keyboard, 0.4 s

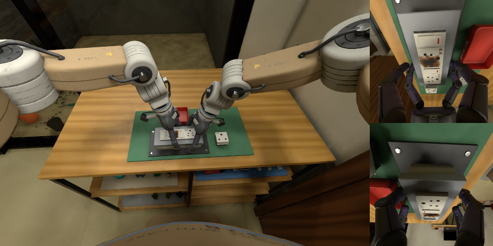R 12 520 324, -37 93 -3, 6 0 -100, 92, tips 0 -54 146, 0 54 146. L -25 487 321, 26 97 1, -6 0 100, 95, tips 0 56 146, 0 -56 147. Base. Camera 1390, 0 79 61, 100 0 0

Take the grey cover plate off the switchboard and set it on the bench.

R> f5 x1 L> a1 f4 s1
